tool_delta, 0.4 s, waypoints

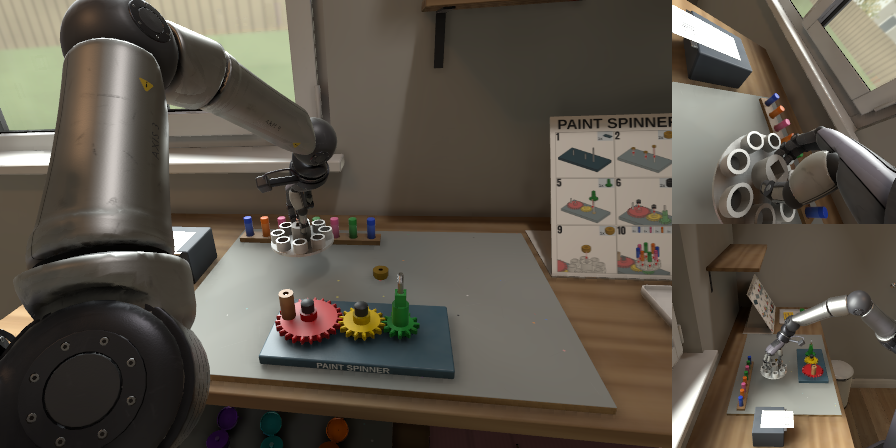R -86 321 687, 0 100 0, -33 0 94, 30, tips 13 18 105, 20 60 106, 5 60 105, -9 36 47. Base. Camera 435, -3 43 90, 100 6 0

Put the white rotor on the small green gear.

R468401453501500506485t501515497i499493498m500492498r500500500
